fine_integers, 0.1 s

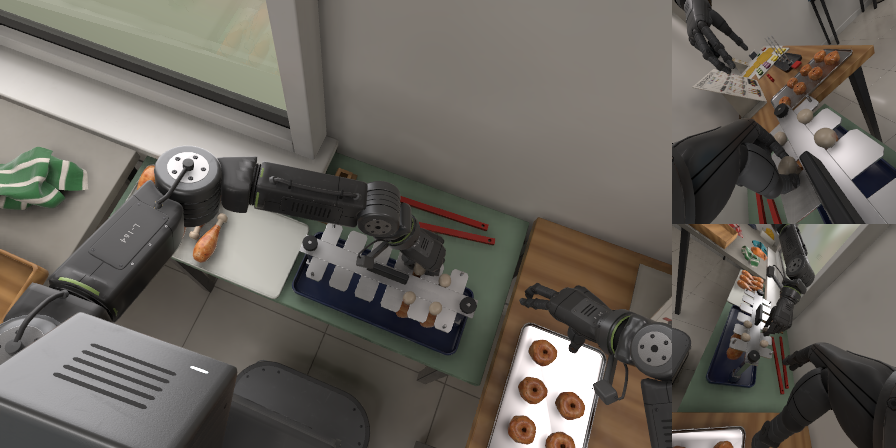R 410 -378 1033, 0 1 -100, 50 86 0, 81, tips 13 -11 103, 20 88 105, 5 90 105, -9 34 55, -18 33 50. L 451 -163 921, 0 -1 -100, 0 100 -1, 9, tips 12 -24 104, 13 -55 105, 6 -37 54, -8 -35 48, -18 -35 44. Base. Camera 159 -131 1839, 32 15 -93, 38 -92 -2
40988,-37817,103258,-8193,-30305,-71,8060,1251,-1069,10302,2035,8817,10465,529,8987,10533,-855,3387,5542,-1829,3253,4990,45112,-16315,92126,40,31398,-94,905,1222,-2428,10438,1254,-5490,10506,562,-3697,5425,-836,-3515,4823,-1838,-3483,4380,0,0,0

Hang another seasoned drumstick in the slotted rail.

40994,-37812,103252,-8194,-30306,-68,8060,1248,-1078,10299,2113,8956,10407,518,9006,10575,-859,3372,5495,-1765,3267,4918,44934,-16276,92104,51,31434,-102,0,1287,-3166,10243,1348,-4785,10309,559,-3699,5418,-841,-3519,4800,-1778,-3440,4402,-1,-1,3
